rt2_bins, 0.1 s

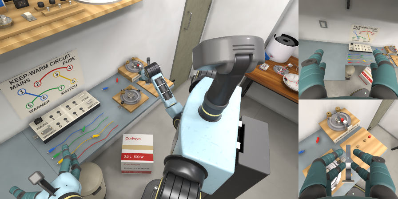R 409 -466 151, 31 -56 -77, -87 -49 0, 22, tips 19 -19 131, 19 19 131, -19 13 129, -19 -13 129. L 383 316 487, 81 -37 -46, -35 -93 12, 112, tips 19 66 131, 19 -66 131, -19 -66 131, -19 66 131. Base. Camera 124 412 976, 18 -64 -75, -93 -36 8

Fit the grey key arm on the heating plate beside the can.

0 131 142 123 128 128 154 204 128 128 128 128 128 128 128 128 128 128 128 128 128 128 128 128 128 128 0 128 128 128 128 128 128 128 128 128 128 128 128 128 128 128
